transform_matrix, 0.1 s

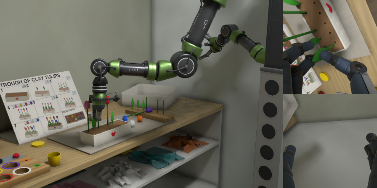R 572 -252 373, 99 -7 -12, 12 0 99, 126, tips 0 -75 146, 12 74 147, -12 74 147. L 407 609 134, 45 -20 -87, -75 44 -49, 2, tips 0 -8 136, 12 -37 147, -12 -18 149. Base. Camera -872 1472 611, 73 -64 -23, -66 -75 0
right matrix: 0.069 0.120 0.990 0.572 0.998 -0.003 -0.069 -0.252 -0.006 0.993 -0.120 0.373; gripper: 0.126; thumb: 0.000 -0.075 0.146; index: 0.012 0.074 0.147; middle: -0.012 0.074 0.147
left matrix: -0.483 -0.752 0.449 0.407 -0.875 0.440 -0.204 0.609 -0.044 -0.491 -0.870 0.134; gripper: 0.002; thumb: 0.000 -0.008 0.136; index: 0.012 -0.037 0.147; middle: -0.012 -0.018 0.149
base: 0.000 0.000 0.000

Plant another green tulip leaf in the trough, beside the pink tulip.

right matrix: 0.069 0.120 0.990 0.572 0.998 -0.005 -0.069 -0.252 -0.004 0.993 -0.120 0.372
left matrix: -0.481 -0.753 0.449 0.413 -0.875 0.442 -0.196 0.611 -0.051 -0.487 -0.872 0.124; gripper: 0.000; thumb: 0.000 -0.013 0.133; index: 0.012 -0.036 0.146; middle: -0.012 -0.004 0.143
